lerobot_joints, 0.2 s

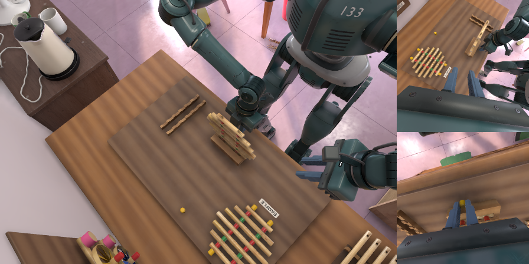R joints 97 14 -120 113 -110 64 -73, 382 -28 872, 22 -1 -97, 3 100 0, 14. L joints 101 71 -86 113 -64 71 -30, 430 214 1116, 17 -55 -82, -95 -30 0, 25. Torso joints 422. Base. Camera 679 217 1721, -21 -36 -91, -72 68 -10
{"right_j1.pos": 96.7, "right_j2.pos": 14.0, "right_j3.pos": -120.5, "right_j4.pos": 112.9, "right_j5.pos": -109.6, "right_j6.pos": 64.1, "right_j7.pos": -73.4, "right_grip.pos": 13, "left_j1.pos": 100.7, "left_j2.pos": 70.8, "left_j3.pos": -85.6, "left_j4.pos": 113.3, "left_j5.pos": -63.8, "left_j6.pos": 71.1, "left_j7.pos": -29.9, "left_grip.pos": 23, "t1.pos": 422.0, "forward.pos": 0.0, "left.pos": 0.0, "turn_left.pos": 0.0}

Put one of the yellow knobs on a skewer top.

{"right_j1.pos": 99.8, "right_j2.pos": 14.7, "right_j3.pos": -117.0, "right_j4.pos": 116.3, "right_j5.pos": -105.7, "right_j6.pos": 68.5, "right_j7.pos": -66.1, "right_grip.pos": 0, "left_j1.pos": 100.7, "left_j2.pos": 70.8, "left_j3.pos": -85.6, "left_j4.pos": 113.3, "left_j5.pos": -63.8, "left_j6.pos": 71.1, "left_j7.pos": -30.0, "left_grip.pos": 22, "t1.pos": 422.0, "forward.pos": -0.2, "left.pos": 0.0, "turn_left.pos": 0.0}
